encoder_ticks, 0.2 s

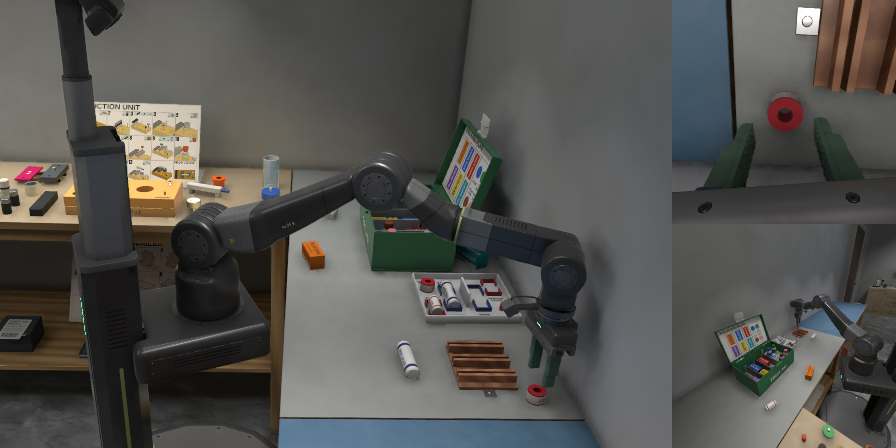R joints 43 70 25 0 84 -28, 555 -558 870, 0 0 -100, 26 97 0, 48. Torso joints 408. Base. Camera -279 -1318 1642, 41 81 -42, 90 -43 4
2542,2847,2337,2049,3009,1726,48,408,0,0,2048

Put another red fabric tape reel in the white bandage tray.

2541,2848,2337,2048,3008,1725,48,408,0,0,2048
